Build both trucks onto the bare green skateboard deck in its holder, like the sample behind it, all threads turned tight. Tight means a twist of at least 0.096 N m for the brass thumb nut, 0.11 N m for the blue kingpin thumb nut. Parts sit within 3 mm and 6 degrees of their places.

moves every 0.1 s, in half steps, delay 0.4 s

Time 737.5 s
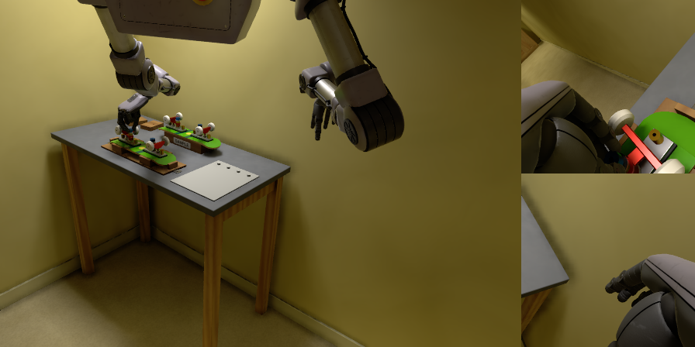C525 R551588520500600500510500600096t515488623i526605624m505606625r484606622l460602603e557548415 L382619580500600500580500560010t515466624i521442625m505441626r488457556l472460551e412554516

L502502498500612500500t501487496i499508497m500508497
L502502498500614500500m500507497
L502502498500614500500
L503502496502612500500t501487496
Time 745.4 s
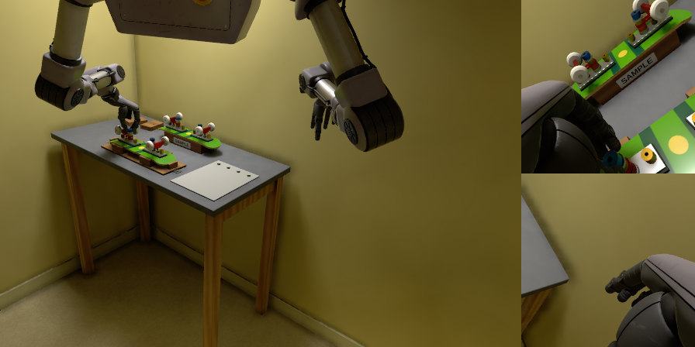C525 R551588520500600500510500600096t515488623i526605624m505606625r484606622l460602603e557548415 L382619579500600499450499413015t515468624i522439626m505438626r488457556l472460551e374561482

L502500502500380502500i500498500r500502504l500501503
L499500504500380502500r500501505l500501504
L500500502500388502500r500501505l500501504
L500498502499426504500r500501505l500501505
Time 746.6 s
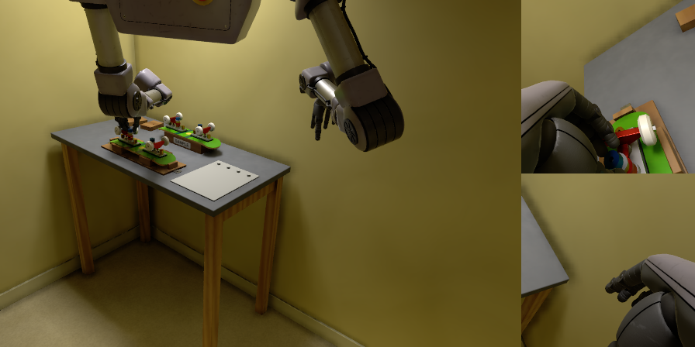C525 R551588520500600500510500600096t515488623i526605624m505606625r484606622l460602603e557548415 L382619580500600500592500460020t515471624i522435625m505435626r489460566l473462559e410566488

hold
L500502498500502500500t500495500i500504500m500506499
L500502498500510500500t500501500i500504500m500500499
L500502498500548500500i500504500
L500502498498590498500t501494498i500501499m500504498l500500499
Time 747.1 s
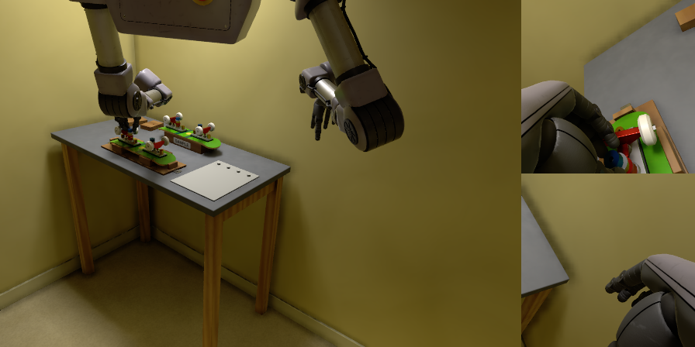C525 R551588520500600500510500600096t515488623i526605624m505606625r484606622l460602603e557548415 L382619580500600500592500460015t515468624i522437625m505438626r489460566l473462560e410566488

L501502496498612500500t501488497i500502499m500507498r500500498l500500498
L501500496500618500500t501485496i500506498m500508498r500500497l500500497
L500500498502618498500r500500497
L500500498502618498500t500488496r500500497l500500498
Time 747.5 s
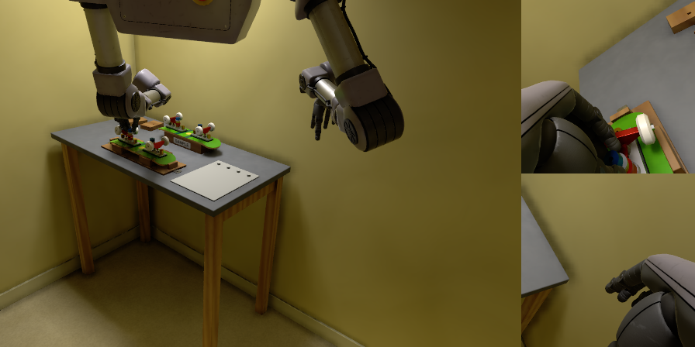C525 R551588520500600500510500600096t515488623i526605624m505606625r484606622l460602603e557548415 L382619580500600500581500441014t515468625i522440626m505439625r489460566l473462560e406568482

L500500498500618498500r500500497l500500498
L500500498500620498500r500500497l500500498
L500500500498620498500
L500500500498614498500r500499497l500499498
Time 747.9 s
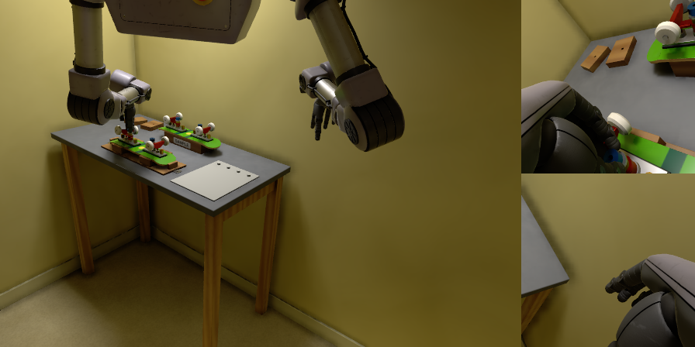C525 R551588520500600500510500600096t515488623i526605624m505606625r484606622l460602603e557548415 L382619579499600499522499402010t516465624i522439625m505441625r489460563l473462557e393568475

L502498500501574496500
L502498498501532496500
Lr500499498l500499498
Lt499492498i500504499m500504498
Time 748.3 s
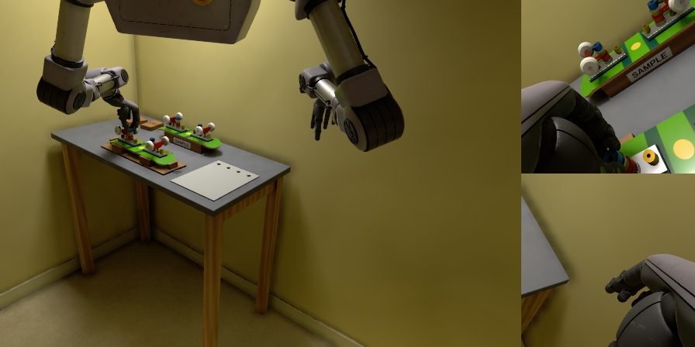C525 R551588520500600500510500600096t515488623i526605624m505606625r484606622l460602603e557548415 L382619579498600500443499418010t515465624i522439625m505441626r489460560l473462555e375562481

Lr500499499
Lr500499500l500499499
Lt499491497
hold
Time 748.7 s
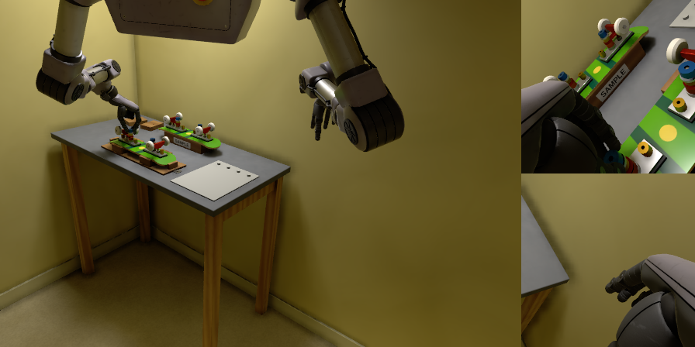C525 R551588520500600500510500600096t515488623i526605624m505606625r484606622l460602603e557548415 L382619579500600500420500441010t516465624i522440625m505441626r488458556l472461552e372559488

hold
Lt500495499i500502499m500503499
L500500502500492500500t500499500i500501500m500501500
L502500500500454500500t500501500i500499500m500499500
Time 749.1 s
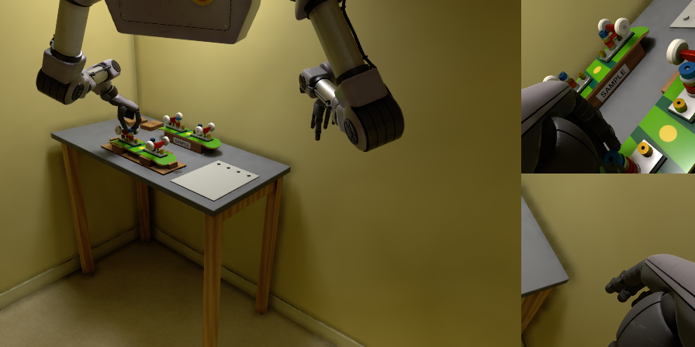C525 R551588520500600500510500600096t515488623i526605624m505606625r484606622l460602603e557548415 L382619579500600500420500440011t515466624i522439625m505441625r488457556l472460551e372559488

L502500500500412500500
L504502499500386500500t500500499i500499500m500499500
L504500501500380500500t500501500i500499500m500499500
L502498500502380500500t500504500i500497500m500497499
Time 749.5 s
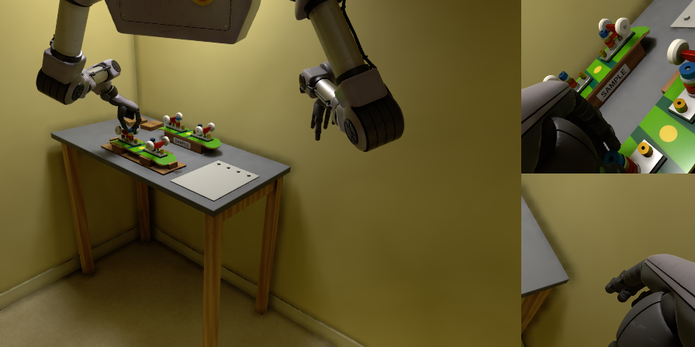C525 R551588520500600500510500600096t515488623i526605624m505606625r484606622l460602603e557548415 L382619579500600500423500437012t515467625i522439626m505441626r488457556l472460551e372560485

L500498502502380502500t500503500m500497499
L502500502500380502500r500501502l500501502
L504500503500382502500r500501505l501502505
L502500502500380502500r500502506l501502506
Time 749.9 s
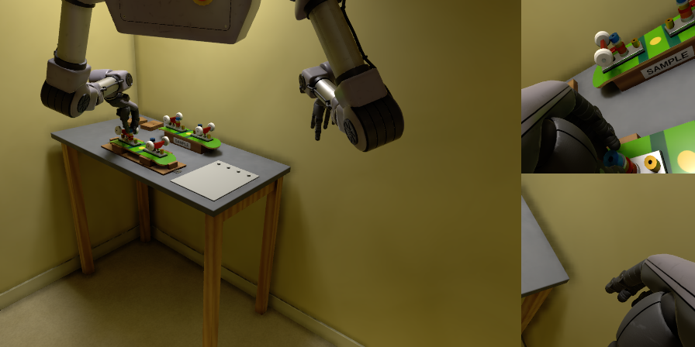C525 R551588520500600500510500600096t515488623i526605624m505606625r484606622l460602603e557548415 L383619579501600499479499402015t515468624i522438626m505438626r488457556l472460551e382565476

L500500502499388504500r500502506l500501505
L499498504499426504500r500501505l500501503
Ll500500502
L499502496498494502500
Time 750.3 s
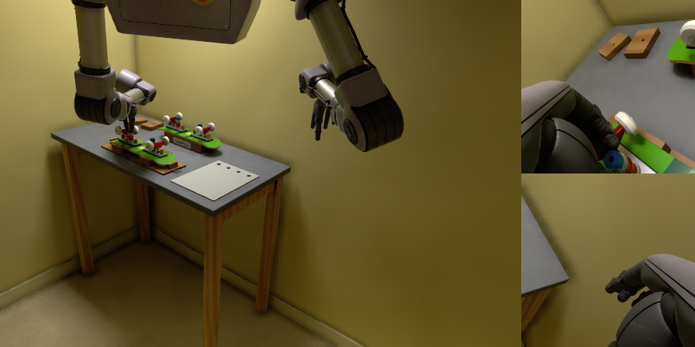C525 R551588520500600500510500600096t515488623i526605624m505606625r484606622l460602603e557548415 L383619579501600500559499419021t514471624i522435626m505435625r488458558l473461553e402568478

Ll500500501
hold
L500500500500500500500
hold
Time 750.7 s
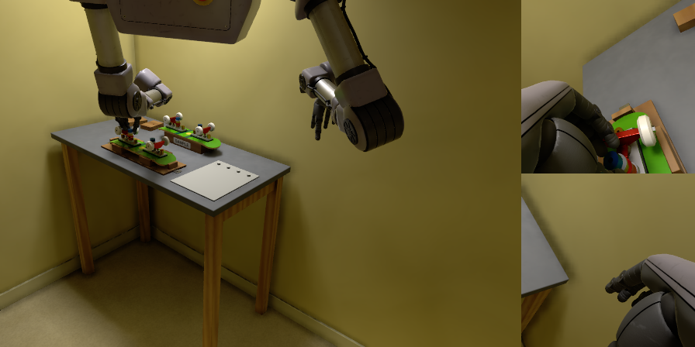C525 R551588520500600500510500600096t515488623i526605624m505606625r484606622l460602603e557548415 L383619580500600500591500460021t515471624i522435626m505435625r489460565l473462558e410567488

hold
hold
Lt500497500i500504500m500503500
L500500500500502500500t500495500i499506500m500504500
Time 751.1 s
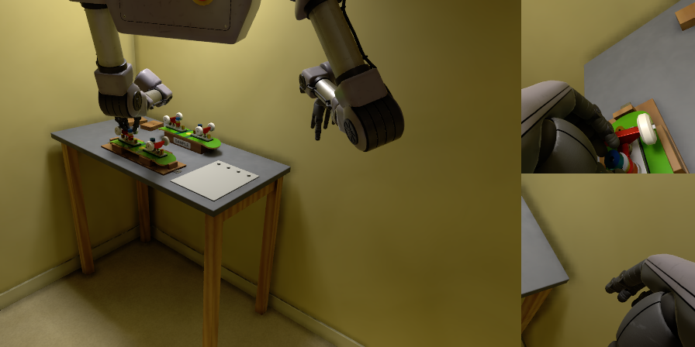C525 R551588520500600500510500600096t515488623i526605624m505606625r484606622l460602603e557548415 L383619580500600500592500460021t515471624i522435626m505435625r489460566l473462559e410567488

Li499506500m500504500
L500502500500510500500t500496500i499506499m500505500
L500502500500548498500t501500500i500502499m500501500
L500502498500588498500t501495498i500504498m500501499
L501502496500612500500t501489497i500505498m500503498r500500497l500500498
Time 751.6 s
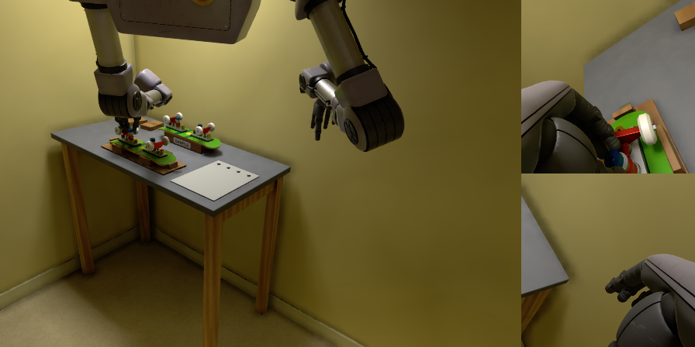C525 R551588520500600500510500600096t515488623i526605624m505606625r484606622l460602603e557548415 L383619580500600500591500459014t515468624i522439626m505438625r489460566l473462559e410567488

L500500498500618500500t500486496i499508498m500505498
L500500498500620500500t500488496r500500497l500500497
L498500498502618498500m500505498r500500497
L498500498500620498500l500500498
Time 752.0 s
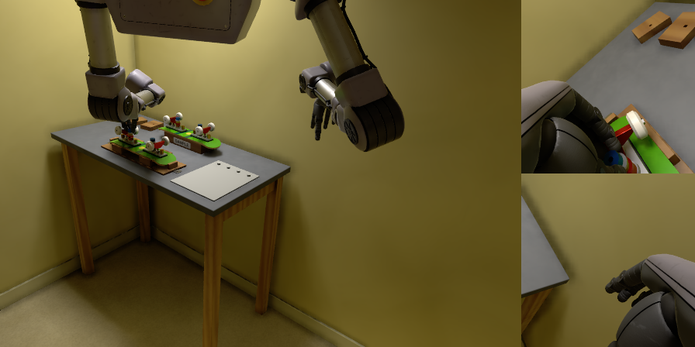C525 R551588520500600500510500600096t515488623i526605624m505606625r484606622l460602603e557548415 L383619580500600499560499420012t515467624i522440625m505440625r489460565l473462559e403568479

L496500497500622498500r500500497l500500498
L498500498500618498500
L498498500500610498500r500499497l500499498
L498498500500574498500
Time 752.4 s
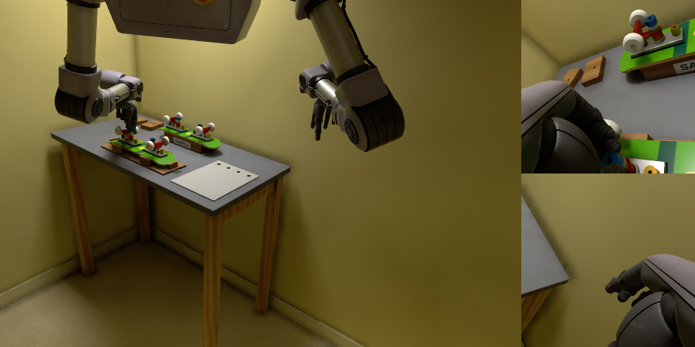C525 R551588520500600500510500600096t515488623i526605624m505606625r484606622l460602603e557548415 L383619579499600500491500400011t515466624i521441626m505440625r489460561l473462556e389567475

L498498500500530498500r500499498l500499498
L500498500
hold
Lr500498499l500499499
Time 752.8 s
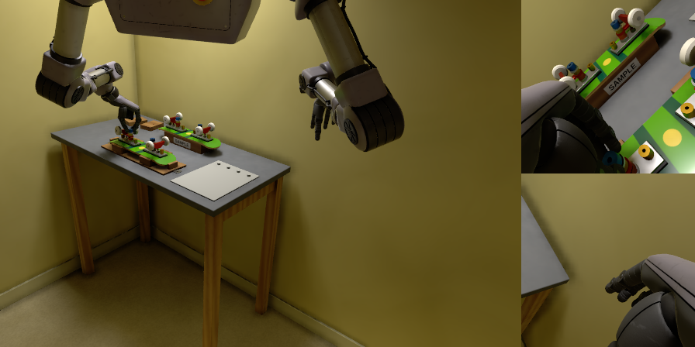C525 R551588520500600500510500600096t515488623i526605624m505606625r484606622l460602603e557548415 L382619579499600500422500438011t515467624i521441626m505440625r488459557l473462553e372559487

hold
hold
hold
Lt500494499i500503499m500502499
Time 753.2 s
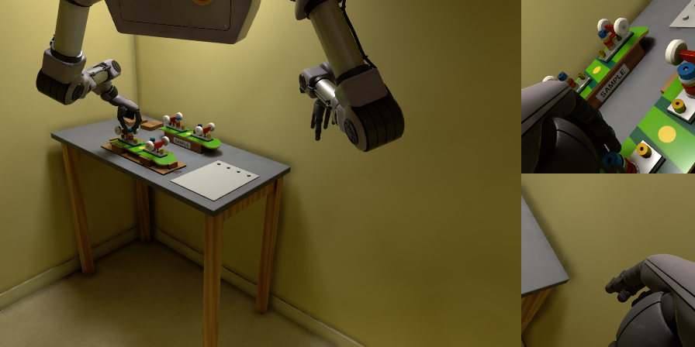C525 R551588520500600500510500600096t515488623i526605624m505606625r484606622l460602603e557548415 L382619579500600500420500440011t515466624i521441626m505440625r488458556l473461552e372559488

L500500502500492500500t500499500i500500501m500501500
L500500502498454500500t500501500i500499500m500499500
L500500500498410500500
L502502498500388500500t500500499i500499499m500499499
L502500500502382500500t500501500m500499500
L500500502502380502500t500502500i500497500m500497500
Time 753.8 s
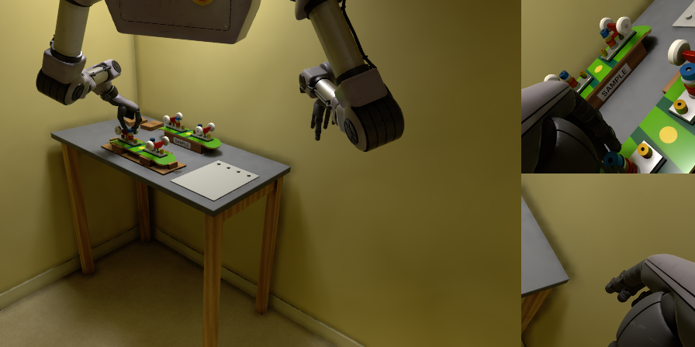C525 R551588520500600500510500600096t515488623i526605624m505606625r484606622l460602603e557548415 L382619579500600500423500436013t515468624i522440626m505439625r488457555l472460551e372559487

L500500502502380502500t500502500m500498500
L502500502500380502500i500497500m500499500r500501503l500501502
L502500502500382502500r500503506l500501504
L500500502500380502500r500503506l501502505
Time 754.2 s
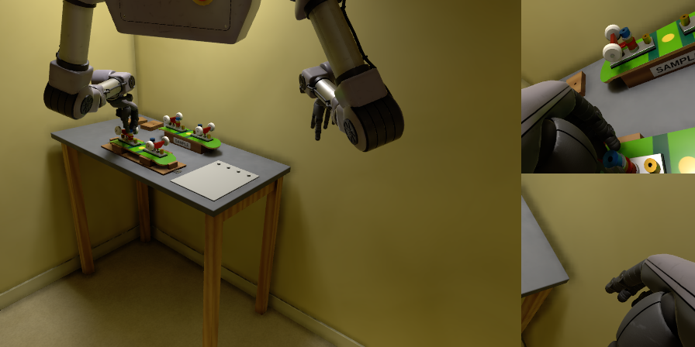C525 R551588520500600500510500600096t515488623i526605624m505606625r484606622l460602603e557548415 L383619579501600499489499401016t515469624i522438626m505438625r488457555l472460551e382565476

L500500502499386504500r500502506l500501505
L500498502499424504500r500500504l500501504
L500498500500468502500r500500503
L499502496r500500502
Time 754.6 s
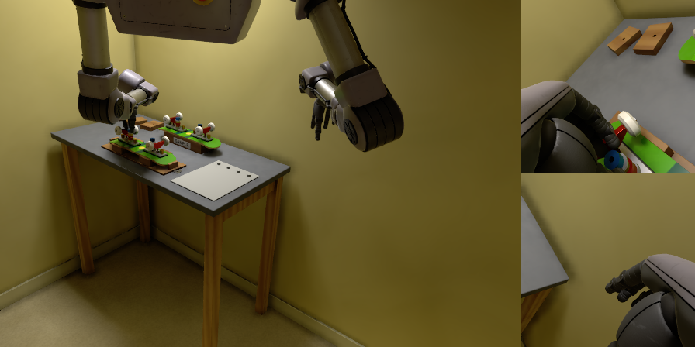C525 R551588520500600500510500600096t515488623i526605624m505606625r484606622l460602603e557548415 L382619580502600500566499425020t514470624i522435626m505436625r488459560l473461554e401568478

hold
hold
hold
L500502498
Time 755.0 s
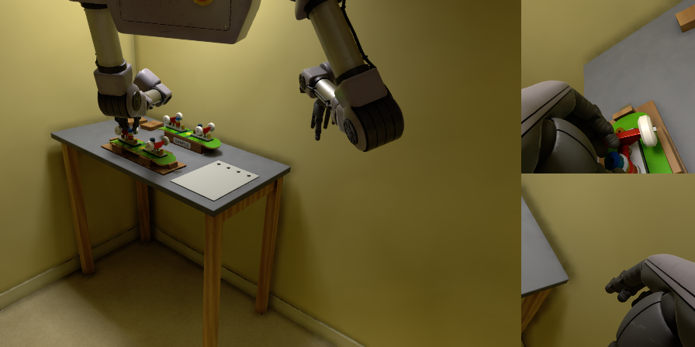C525 R551588520500600500510500600096t515488623i526605624m505606625r484606622l460602603e557548415 L382619580500600501592500460020t515470624i522435626m505436625r489460565l473463559e410567488

hold
hold
hold
hold
hold
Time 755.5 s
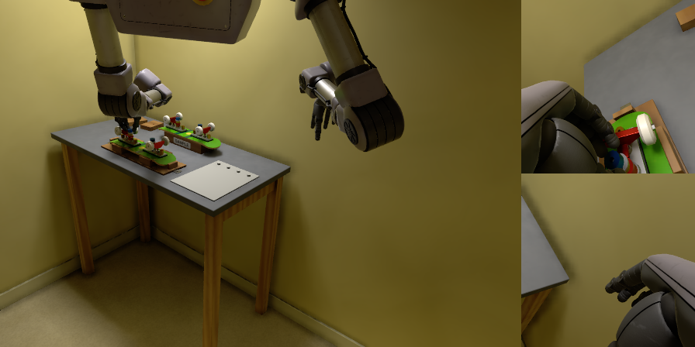C525 R551588520500600500510500600096t515488623i526605624m505606625r484606622l460602603e557548415 L382619580500600500592500460020t515470624i522435626m505436625r489460566l473463559e410567488

hold
Li500503500m500501501
L500502500498502500500t500497501i499506500m500504501
Li499506500m500505500
L502500500500510500500t500496500i500501499m500506499
L502502498500548500500t500494500m500506500
L502502498500588500500t501497499i500504499m500501499
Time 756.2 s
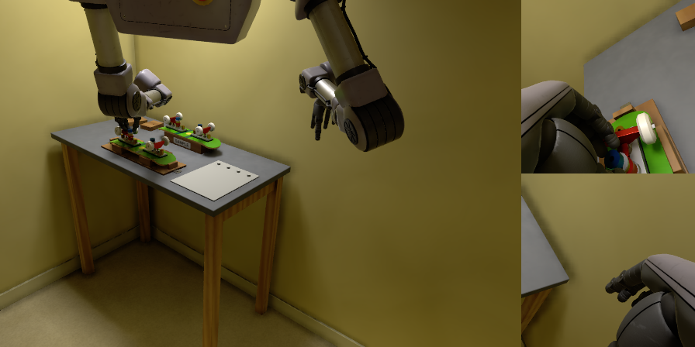C525 R551588520500600500510500600096t515488623i526605624m505606625r484606622l460602603e557548415 L382619580500600500592500460019t514470624i522437626m505437626r489460566l473463559e410567488

L501502496500612500500t501493498i499507499m500504498r500500499l500500499
L502500498500618500500t501489496i499509498m500505497r500500497l500500497
L500500498500620498500t501488496i499509497m500507497
L500500498500618498500r500500497l500500497
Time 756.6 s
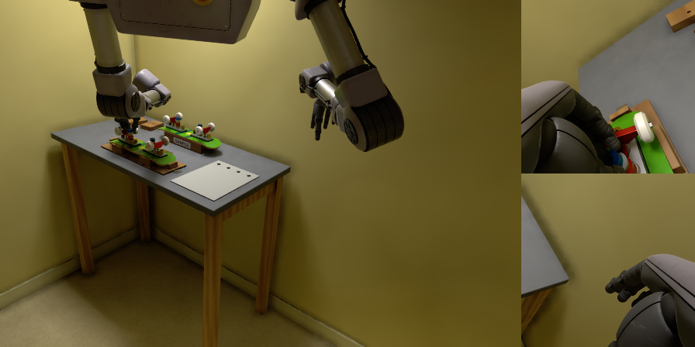C525 R551588520500600500510500600096t515488623i526605624m505606625r484606622l460602603e557548415 L383619580500600500586500448013t514467625i522438625m505441626r489460566l473463559e408567485

L500500498500618498500r500500497
L500500498500620498500r500500497l500500498
L498500498500618498500m500505498r500500497l500499498
L498500498500612498500
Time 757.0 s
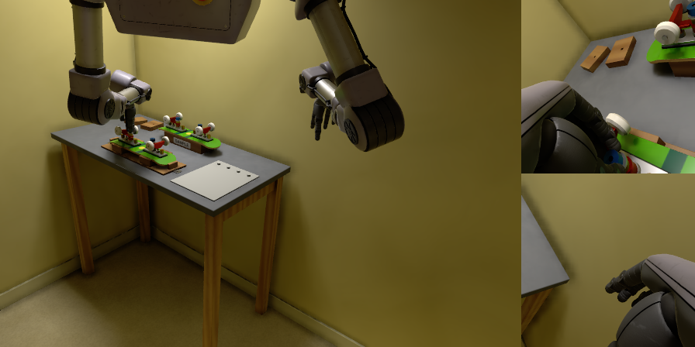C525 R551588520500600500510500600096t515488623i526605624m505606625r484606622l460602603e557548415 L383620579499600499522499402010t515466624i522440625m505441625r489460563l473463557e394568475

L498498498498572498500t500488496r500499497l500499498
L500498500498532498500
L500500498
Lt501487496i499507498r500499499l500499499
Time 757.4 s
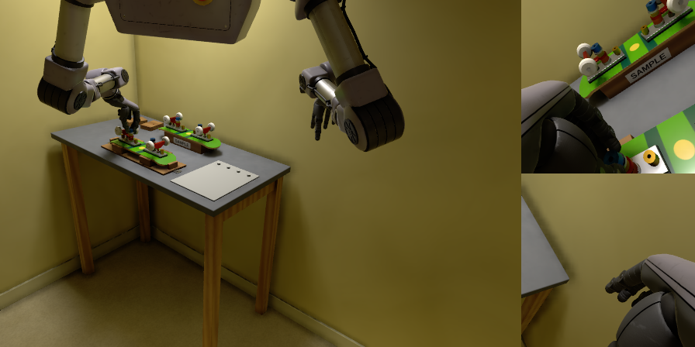C525 R551588520500600500510500600096t515488623i526605624m505606625r484606622l460602603e557548415 L383620579499600500442499418010t515466624i522441625m505442625r489460560l473462554e375562481

hold
hold
hold
L500500500500498500500t501491497i500505498m500504498r500499500
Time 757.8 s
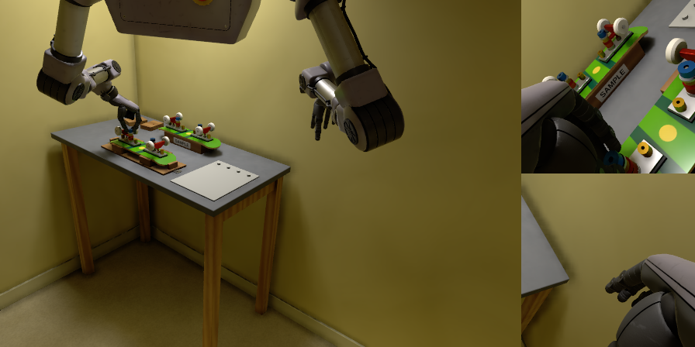C525 R551588520500600500510500600096t515488623i526605624m505606625r484606622l460602603e557548415 L382619579500600501419500441010t514467624i521441625m505442625r488459557l473461552e372559488

L500500500500490500500t500497499i500502499m500501499
L500500500500454500500t500501500i500499500m500499500r500501500
L502500500498412500500r500501500
L504500499500386500500i500499500m500499500
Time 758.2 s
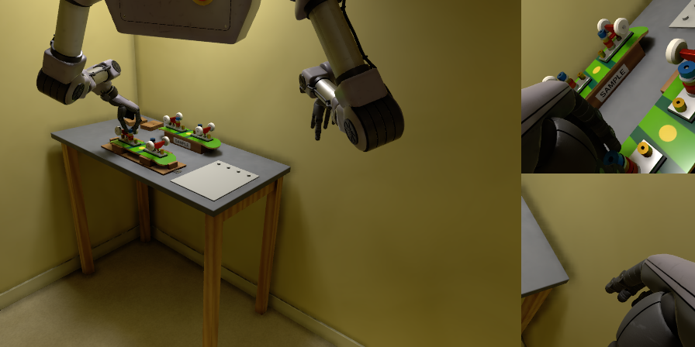C525 R551588520500600500510500600096t515488623i526605624m505606625r484606622l460602603e557548415 L382619579500600500420500440010t514467624i522441625m505442625r488458556l472461551e372559488

L502500500500380500500t500501500i500499500
L502500500502380502500t500503500i500497500m500498500
L502500502502382502500m500498499
L502500502500380502500t500501500
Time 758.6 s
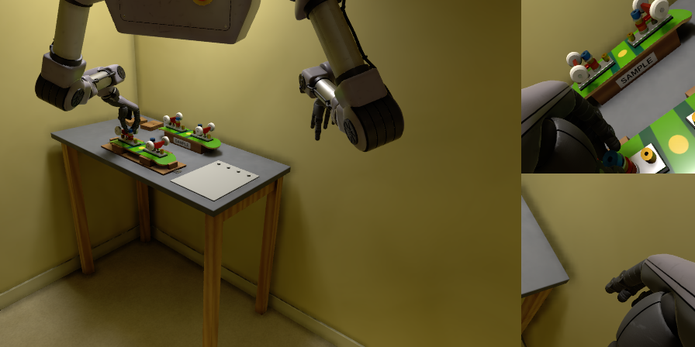C525 R551588520500600500510500600096t515488623i526605624m505606625r484606622l460602603e557548415 L383619579500600499458499409014t514468624i522439626m505439626r488458556l472461551e378563478

L501498504500380502500t501500500i500498500m500498500r500501503l500501502
L499498504500380502500i500499500
L502500502499386504500r500501505l500501504
L500498502499428504500r500501505l500501505
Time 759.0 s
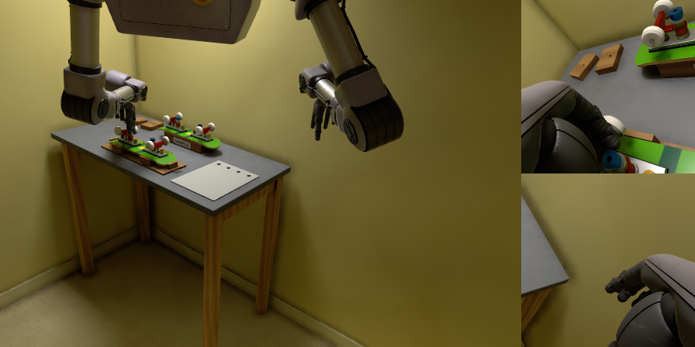C525 R551588520500600500510500600096t515488623i526605624m505606625r484606622l460602603e557548415 L383620579501600499540499409019t514471624i522436626m505437625r488458556l472461551e397568476

L500498502499470504500r500500505l500501505
L498500498r500500504
hold
Ll500500501
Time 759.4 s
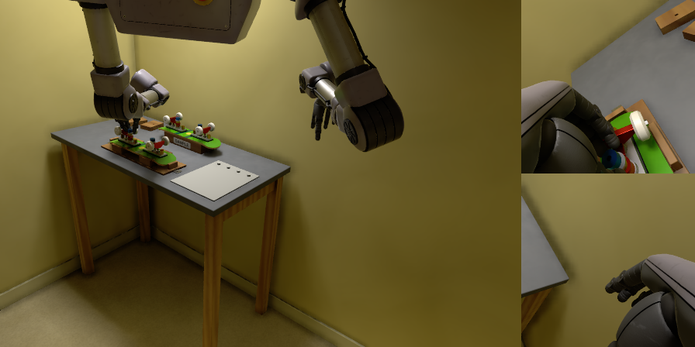C525 R551588520500600500510500600096t515488623i526605624m505606625r484606622l460602603e557548415 L383619580501600500591500458020t515471624i522435626m505436625r489460562l473462556e410567487

hold
Lt500497500i500504500m500503500
Lt500495500i499506500m500505500
L500502500500502498500i499506500m500505500
Lt500496500m500501500
L500502498500528500500t500498499i500503499m500502499
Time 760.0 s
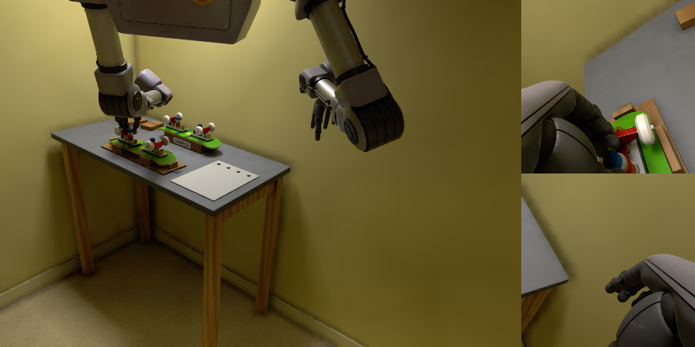C525 R551588520500600500510500600096t515488623i526605624m505606625r484606622l460602603e557548415 L383619580500600500592500460020t515471624i522435626m505436625r489460566l473463559e410566488

L502502498500570500500t501492497i500504498m500504498r500500499l500500499
L501502496500604500500t501489496i500506497m500506497r500500497l500500497
L501500496500618500500t501488496i499507497m500507497
L499500496500620500500i499506498r500500497l500500497
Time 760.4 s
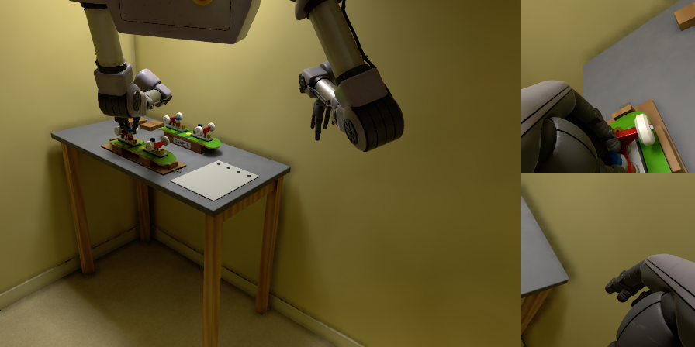C525 R551588520500600500510500600096t515488623i526605624m505606625r484606622l460602603e557548415 L383619580500600500591500458013t515467625i522440626m505439626r489460566l473463559e409567487

L498500498500620498500r500500497
L498500498500618498500l500500498
L498500500502620498500t499489497r500500497l500500498
L498500500500618498500
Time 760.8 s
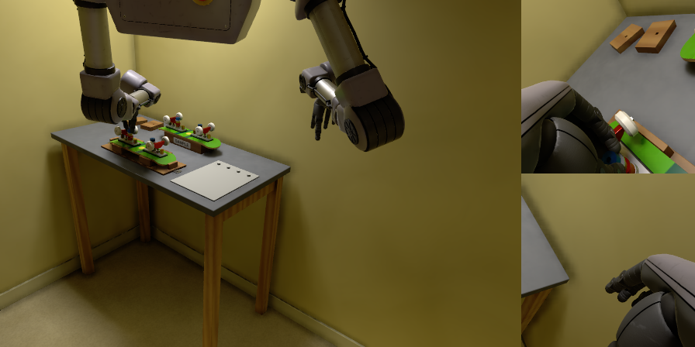C525 R551588520500600500510500600096t515488623i526605624m505606625r484606622l460602603e557548415 L383620580500600499551499414010t516465624i521441625m505439625r489460563l473463557e401568477

L496500499500620498500r500499497l500499498
L498498502500594498500
L498498502501554496500
Li500504499m500505498r500499499l500499499
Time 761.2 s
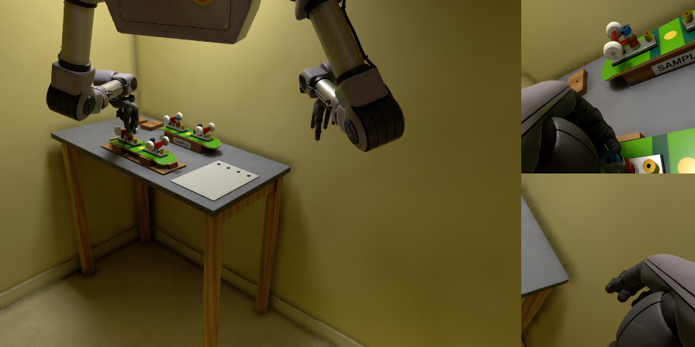C525 R551588520500600500510500600096t515488623i526605624m505606625r484606622l460602603e557548415 L383620579499600500461499408010t516466624i521443625m505440625r489460559l473463554e377563479

hold
Lt499492498i500502500m500504499r500499499l500499499
Lr500499499l500499499
Lt500496498i500502499m500502499
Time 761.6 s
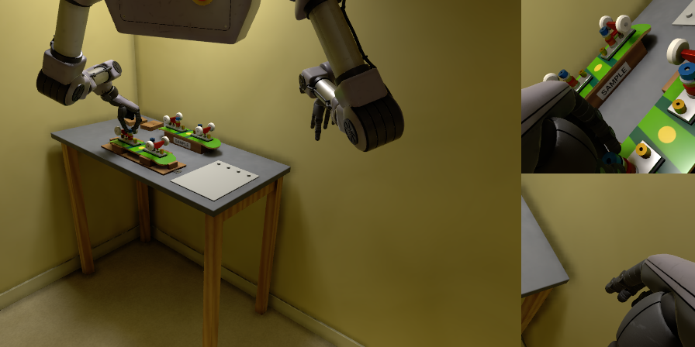C525 R551588520500600500510500600096t515488623i526605624m505606625r484606622l460602603e557548415 L382620579499600500420500440010t515466624i521443625m505440625r488459557l473462552e372559487

L502500500500498500500t500499500i500500499m500500499r500501501l500501501
L500500502500474502500t500500499r500501501l500501501
L500500502500432502500t500501500i500499500m500499500
L500500502500398500500i500499500m500499500
L500500500500382500500i500499500m500498500
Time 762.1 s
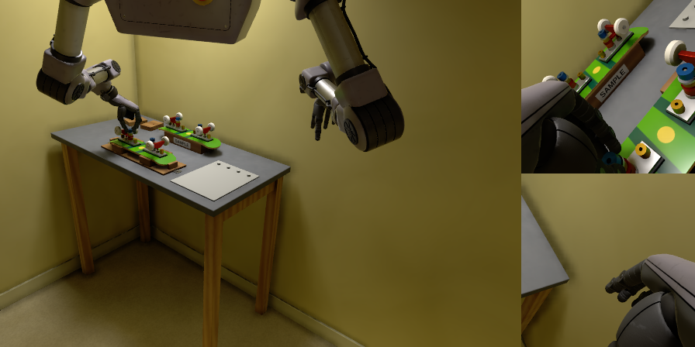C525 R551588520500600500510500600096t515488623i526605624m505606625r484606622l460602603e557548415 L382619579500600500420500440012t515467624i521442625m505439625r488458556l472460551e372559488

L500500502502382500500t500502500i500498500m500497500
L502500502502380502500i500498500
L500500502502380502500m500499500
L502500502500380502500i500499500m500501500r500500501l500500501
